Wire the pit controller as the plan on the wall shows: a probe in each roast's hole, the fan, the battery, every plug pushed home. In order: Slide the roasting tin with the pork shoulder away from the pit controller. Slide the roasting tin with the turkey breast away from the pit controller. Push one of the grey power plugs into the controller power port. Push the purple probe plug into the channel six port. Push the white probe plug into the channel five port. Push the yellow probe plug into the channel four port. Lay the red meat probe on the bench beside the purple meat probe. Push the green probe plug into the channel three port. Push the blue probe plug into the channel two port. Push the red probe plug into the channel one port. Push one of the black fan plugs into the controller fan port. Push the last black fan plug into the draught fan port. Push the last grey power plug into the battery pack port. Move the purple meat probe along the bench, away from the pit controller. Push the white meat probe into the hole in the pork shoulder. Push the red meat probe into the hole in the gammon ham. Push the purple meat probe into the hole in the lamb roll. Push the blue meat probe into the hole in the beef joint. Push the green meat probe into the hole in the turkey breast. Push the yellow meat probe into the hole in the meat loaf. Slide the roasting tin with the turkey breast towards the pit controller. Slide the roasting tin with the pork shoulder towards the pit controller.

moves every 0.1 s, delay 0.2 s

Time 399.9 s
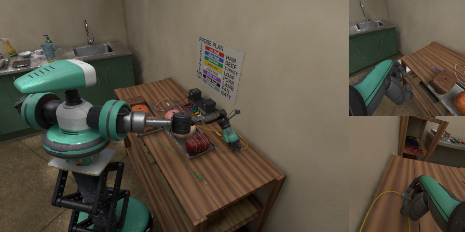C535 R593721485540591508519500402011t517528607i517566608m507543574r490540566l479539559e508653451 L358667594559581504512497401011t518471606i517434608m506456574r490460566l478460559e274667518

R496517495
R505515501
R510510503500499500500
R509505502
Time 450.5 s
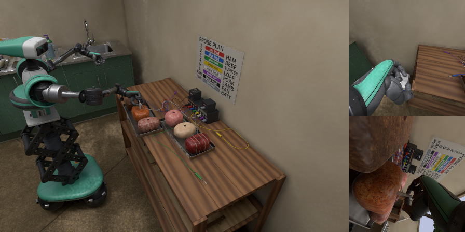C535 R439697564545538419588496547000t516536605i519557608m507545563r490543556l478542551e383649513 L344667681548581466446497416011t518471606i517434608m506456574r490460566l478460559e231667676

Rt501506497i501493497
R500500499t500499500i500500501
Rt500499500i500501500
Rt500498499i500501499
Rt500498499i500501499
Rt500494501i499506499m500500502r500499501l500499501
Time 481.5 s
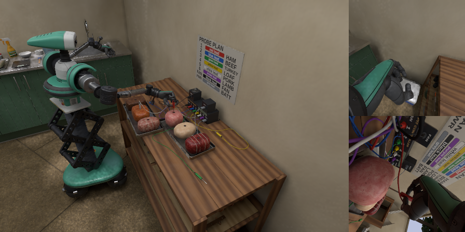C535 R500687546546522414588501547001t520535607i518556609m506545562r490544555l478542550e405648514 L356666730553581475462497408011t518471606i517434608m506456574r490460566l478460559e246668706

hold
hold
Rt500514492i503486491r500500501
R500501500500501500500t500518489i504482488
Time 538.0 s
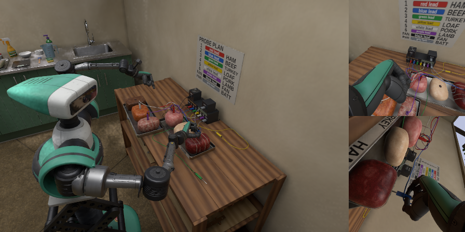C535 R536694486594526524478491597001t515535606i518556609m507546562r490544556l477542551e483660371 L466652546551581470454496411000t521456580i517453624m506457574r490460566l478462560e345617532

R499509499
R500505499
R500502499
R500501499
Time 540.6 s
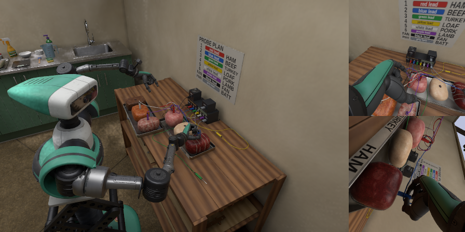C535 R536696486593527524478491597006t517532607i518562608m507543572r490540563l479539557e483661370 L466652546551581470454496411048t515496623i515410625m506457574r490460566l479461560e345625535

Rt501495499m500501501r500500502l500500501 Lt501490487i501510484e505522508
Rt501497499i500499500r500500501 Lt501488493i501509491e504518506
Lt501490497i501510497e504516505
Rt501500500 Lt501490499i501510499e505517505
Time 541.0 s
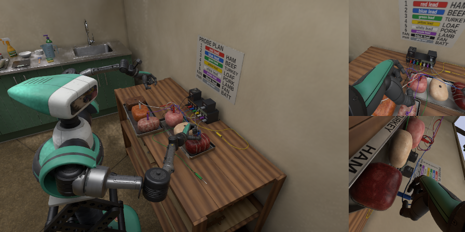C535 R536696486593527524478491597014t518526606i517567608m506543574r490540566l479539559e483661370 L466652546551581470454496411027t516482607i516423608m506457574r490460566l479461560e347634538

Rt499502500 Lt500499499i501502499r500500499
R500500500t499503500 Lt500492497i501508496m500500498r500500497l500500498e503511503
R496499499 L503500493501501501500t500503500i500503500m500500501r500501500l500501500
R490498498 L510499481t500499501m500500501r500500501
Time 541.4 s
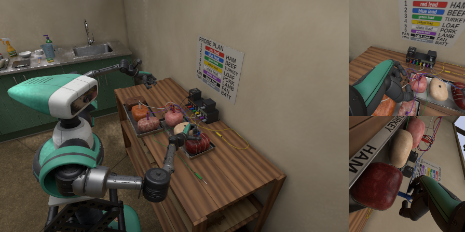C535 R536696486593527524478491597013t518527606i517566608m506544574r490540566l479539559e483661370 L466652546551581470454496411015t517474606i517432606m506457574r490460565l479461559e349639540

R481494495 L517500467501502501500t500501501m500500501l500500501
R472488490e502490487 L523499456501504501500t501489497i502510496m500500498r500499498l501499498
R472480488503502502500e502487486 L527499450502504501500t500499500i500500501m500499500r500499500l501500500
R483472488507506507500 L528499448502504501500t500501501m500500501r500500501
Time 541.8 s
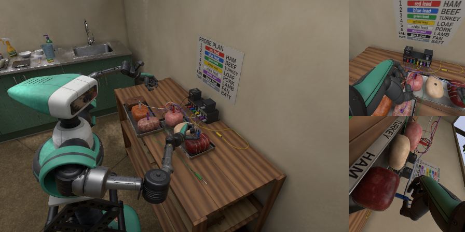C535 R529694484593527524478491597012t517528606i517566608m506544574r490540566l479539559e483659367 L472652535549582470451497413009t517471606i518437606m506457574r490460566l478461559e358642543

R493468489510509511500 L528500448502504501500m500500501l500500501e555509507
R499466489512510513500 L528500448501504502500e557507503
R501466488512511513500 L528499448501504502500
R502466488512511513500 L528500448502504501500
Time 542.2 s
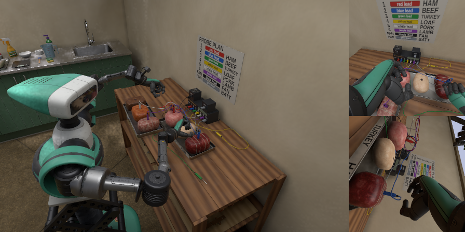C535 R524682479591536518490477597012t517528606i517566608m506544574r490540566l479539559e484655362 L484652514545584469446498416011t517472606i518435608m506457574r490460566l479461559e380645546

R503468485512511512500 L528500448502505501500
R503470481512510512500 L527500448502505501500
R503474477512510512500e499494485 L527499448501504501500e554496478
R503477474513511513500e498494483 L527499448501504501500e551493475
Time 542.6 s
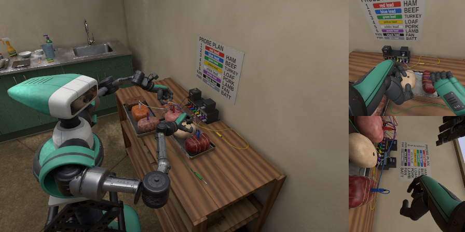C535 R525670473586550512509461591012t517528606i517566608m506544574r490540566l479539559e483653358 L495652492541585468441498419011t517472607i518435608m506457574r490460566l479461559e404647541

R504481471513511513500 L528499448502504501500e548491471
R504484470512510513500 L527500448502504501500
R504488468511510512500 L527499448501504501500
R504491467512510512500 L527500448501504501500
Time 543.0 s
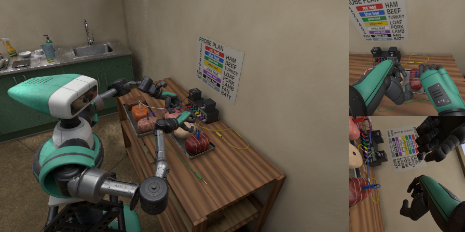C535 R526662461577562511530449580012t517528606i517566608m506544574r490540566l479539559e482651350 L506652471538587468437499423011t517472607i518435608m506457574r490460566l479461559e424644529

R504493466512511513500 L528501448501504501500
R505495466512511513500 L527504448502504500500e530493460
R504497466512510513500 L526511450502504500500e525494461
R502495468512510512500 L526522451501504501500t504500500
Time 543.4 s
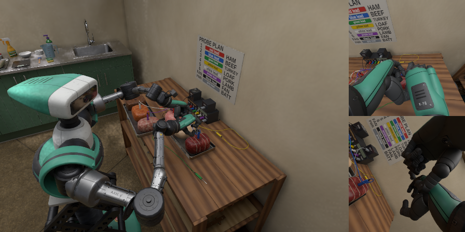C535 R528661447567574511551444565012t517528606i517566608m506544574r490540566l479539559e479652340 L517652450534588468432499426011t514471606i518435608m506457574r490460566l479461559e439641513

R499491471511510512500t501501500 L524537456501504501500
R497488473511511513500e492493484 L521552462502503501500
R500495472510513514500t503502500e492493485 L514556471503503500500t510504502
R501496471510513514500 L508560483503502500500t507503501
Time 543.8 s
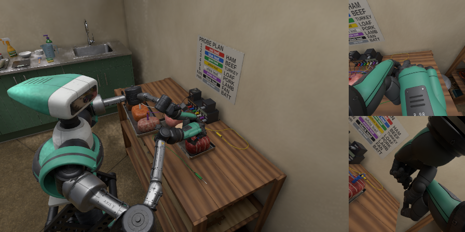C535 R530661432555581519567443547012t516528606i517566608m506544574r490540566l479539559e473653328 L526663434530589466427498432010t515470606i518435608m506457574r490460566l479461559e445644501

R503500467510513514500 L504559493503502500500e500524497
R505501465510512514500 L501558499502503501500t499500500e497523502
R505502465511511513500t499499500 L501558501502503501500t497499500e496523503
R505502465512511513500 L500559502501503501500t497499500
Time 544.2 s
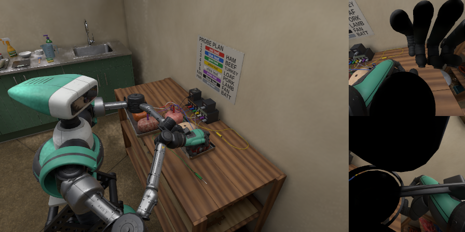C535 R531660420542587525583452527011t518529606i517566608m506544574r490540566l479539559e467651320 L528687429527591468424500435012t521473607i518435608m506457574r490460566l479461559e446653498

R504504465512510513500 L500556501501503501500t498499500
R505503465511510513500 L500551500
R504504465511510512500 L500542500
R504505465512510513500 L500533500
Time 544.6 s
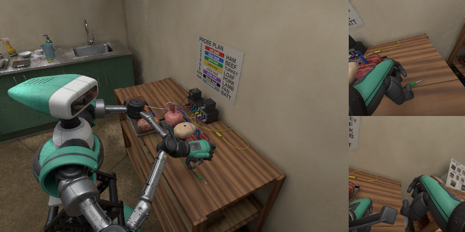C535 R532662406531589534593465507012t517528606i517566608m506544574r490540566l479539559e459650312 L528710429525592468421500438011t518472607i518435608m506457574r490460566l479461559e445664497

R504505465512510513500 L500520501
R505506465512510513500 L499510500
R504506466512510512500
R504507466512510512500
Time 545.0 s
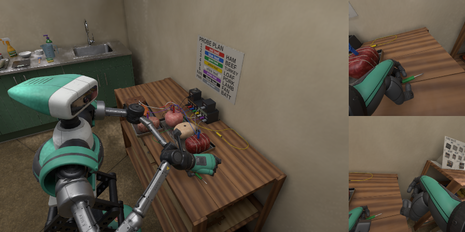C535 R533664392520587546598483489012t517528606i517566608m506544574r490540566l479539559e450648305 L528720429525592468421500438011t518472607i518435608m506457574r490460566l479461559e443669496

R503507470510509511500
R503505476508507509500
R502503485505505506500
R501502493
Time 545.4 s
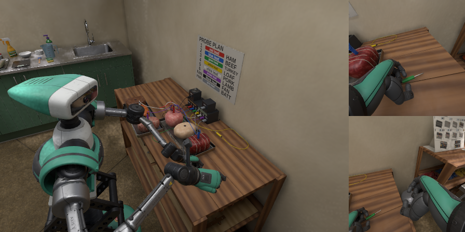C535 R535666381514582556597500475012t517528606i517566608m506544574r490540566l479539559e443646301 L528720429525592468421500438011t518472607i518435608m506457574r490460566l479461559e443669496

hold
hold
hold
hold
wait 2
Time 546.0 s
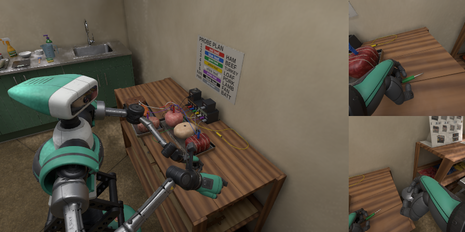C535 R535667379513581557596503473012t517528606i517566608m506544574r490540566l479539559e442645301 L528720429525592468421500438011t518472607i518435608m506457574r490460566l479461559e443669496

hold
L502507506500499500500
L504514511500498499500
L505518512500497499500
L504516509
L502514505
L500511502
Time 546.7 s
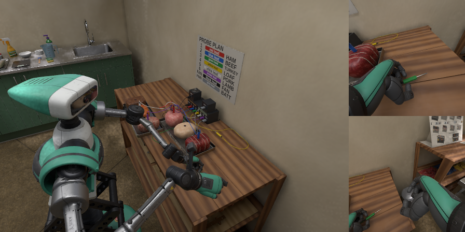C535 R535667379513581557596503473012t517528606i517566608m506544574r490540566l479539559e442646301 L529725433526591469423500436011t518472607i518435608m506457574r490460566l479461559e442671497

L500506500
hold
hold
hold
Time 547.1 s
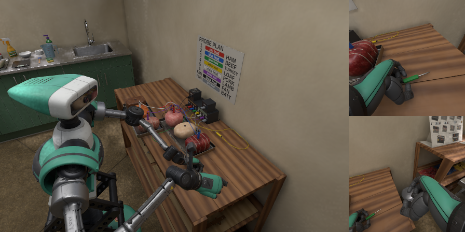C535 R535667379513581557596503473012t517528606i517566608m506544574r490540566l479539559e442645301 L530729434527591469423501436011t518471606i518434608m506457574r490460566l479461559e442673496

Lt500496500i501505500
R500500500
Li501505500
Lt499497500i500505500
Li500505500
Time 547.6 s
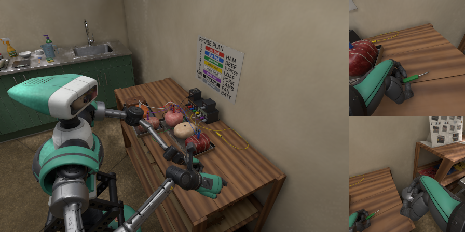C535 R535667379513581557596503473012t517528606i517566608m506544574r490540566l479539559e442645301 L530729434527591469423501436006t518468606i519439608m506457574r490460566l479461559e442673496

Li500505500
Lt500498499i501504498r500500499
Lt501488494i502512493m500500497r500500497l500500498
Lt502479487i504518486
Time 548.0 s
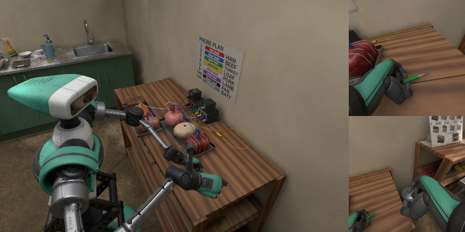C535 R535667379513581557596503473012t517528606i517566608m506544574r490540566l479539559e442645301 L530729434527591469423501436002t518467606i519443608m506457574r490460566l479461559e442673496

Lt503478486i505520485m500500497r500500497l501500497
L500499501t503476485i505521485m500500497r500500497
L500494501m500500497r500500497l501499498
L500486500t502479487i504520486m500500497r500500497l501499498
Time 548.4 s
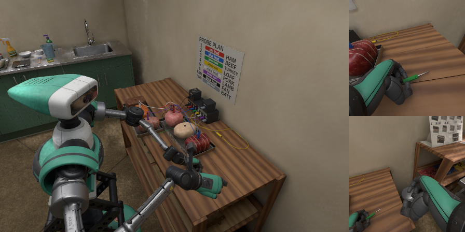C535 R535667379513581557596503473012t517528606i517566608m506544574r490540566l479539559e442645301 L530729434527591469423501436000t518465605i519444607m507457570r490460562l479461556e442673496

L500479500499500501500t502483490i504517489m500500497r500500497l500500498e502488504
L499476500t501487493i503514492m500500497l500500498
L499477500t501490495i502511494m500500497r500499497l500500498
L499484499m500500497l500499498
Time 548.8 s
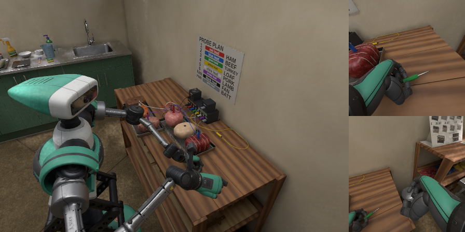C535 R535667379513581557596503473012t517528606i517566608m506544574r490540566l479539559e442645301 L530722434526591468423500436000t518465605i519444607m507456566r490460559l479460554e442669498

L500492500r500499498l500499498
hold
Lm500499499r499499499l500499499
L500499500
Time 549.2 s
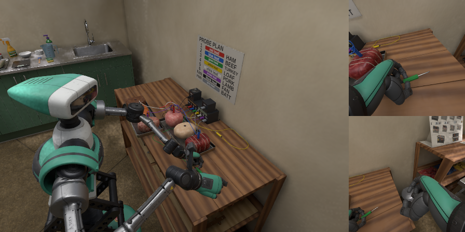C535 R535667379513581557596503473012t517528606i517566608m506544574r490540566l479539559e442645301 L530718434526591468423499436001t518465606i519444607m507456563r490458556l478459551e443668498

hold
L500498500501501500500
L497492502505503500500
L494483504509505501500
L492474507513507501500
L490469508516509501500e504476506
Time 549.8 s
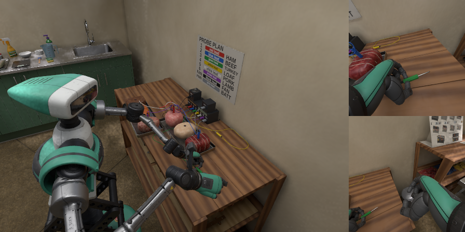C535 R535667379513581557596503473012t517528606i517566608m506544574r490540566l479539559e442645301 L529716435525593472422502438001t518465606i519444607m507455563r490458556l478458551e443665499

L489467509518510501500t501488493i502512493r500499499e503473507
L488467509518510501500t501485492i503514492e502473506
L488468511518510501500t501483490i502516490e500475507
L487469513518510502500t503481488i502518488e499475508
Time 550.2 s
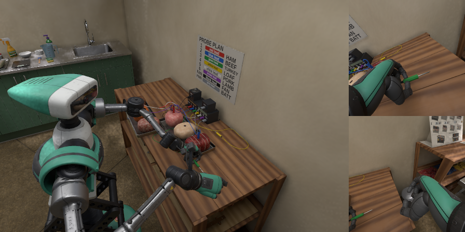C535 R535667379513581557596503473012t517528606i517566608m506544574r490540566l479539559e442645301 L525704439522597490414514450001t518465606i521444608m507455563r490458556l478458551e444656502

L487471516518510502500t504479486i504520486e497476510
L487472518518510501500t504481488i504518488
L487475521517510501500t503479486i504520486
L486478523518510502500t502482489i503516489m500499499
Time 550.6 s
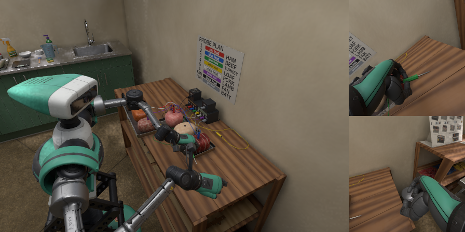C535 R535667379513581557596503473012t517528606i517566608m506544574r490540566l479539559e442645301 L520691445520597512408523467000t518465606i519444607m507455563r490457556l478458551e443646506

L487482525518510502500t502487493i503513493m500499498r500499499l500499499
L487485528518510501500t501490494i501510494m500499499
L487489530517509501500e485484519
L487492531518509501500m500500501e483484520
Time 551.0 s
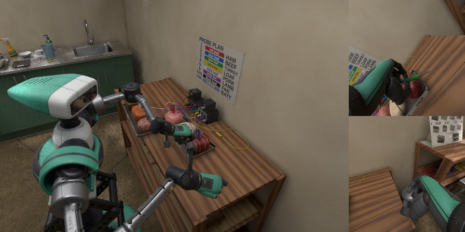C535 R535667379513581557596503473012t517528606i517566608m506544574r490540566l479539559e442645301 L515683456522592532405527487001t518465606i519444608m507454562r490457555l478458550e438639513

L488494532518510501500
L489495533518510502500
L490496533517510502500
L490498534517510501500
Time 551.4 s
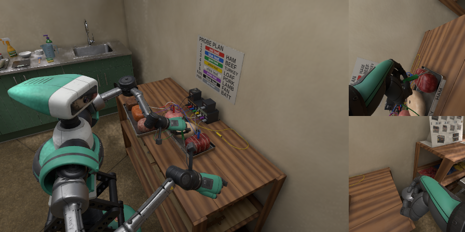C535 R535667379513581557596503473012t517528606i517566608m506544574r490540566l479539559e442645301 L510679469527582551404527508001t518465606i518444607m507454562r490457555l478457550e431634522

L492499534518510501500e476493519
L494500535518509501500e475494519
L496501535518509501500e474496519
L497505536517510502500e473502518
